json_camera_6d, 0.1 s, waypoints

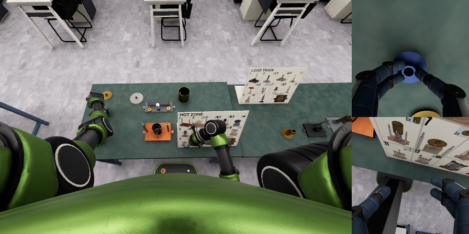R 109 161 790, 0 41 91, 94 -32 14, 68, tips 0 -43 145, 12 42 146, -12 41 146. L -561 -36 1036, 0 40 91, -98 -18 8, 16, tips 0 16 145, 12 -17 146, -12 -16 146. Base. Head 0 66. Camera 968, 0 -41 -91
{"right": {"position": [0.109, 0.161, 0.790], "rotation": [-0.351, -0.856, 0.380, 0.936, -0.321, 0.141], "gripper": 0.068, "thumb": [0.000, -0.043, 0.145], "index": [0.012, 0.042, 0.146], "middle": [-0.012, 0.041, 0.146]}, "left": {"position": [-0.561, -0.036, 1.036], "rotation": [-0.201, 0.896, -0.396, -0.980, -0.184, 0.080], "gripper": 0.016, "thumb": [0.000, 0.016, 0.145], "index": [0.012, -0.017, 0.146], "middle": [-0.012, -0.016, 0.146]}, "base": [0.000, 0.000, 0.000], "head": [-0.002, 1.149]}

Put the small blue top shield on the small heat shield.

{"right": {"position": [0.109, 0.162, 0.790], "rotation": [-0.354, -0.857, 0.376, 0.935, -0.322, 0.146], "gripper": 0.068, "thumb": [0.000, -0.043, 0.145], "index": [0.012, 0.042, 0.146], "middle": [-0.012, 0.041, 0.146]}, "left": {"position": [-0.530, -0.045, 1.007], "rotation": [-0.201, 0.896, -0.396, -0.980, -0.184, 0.081], "gripper": 0.001, "thumb": [0.000, 0.009, 0.142], "index": [0.012, -0.011, 0.144], "middle": [-0.012, -0.012, 0.144]}, "base": [0.000, 0.000, 0.000], "head": [0.005, 1.148]}
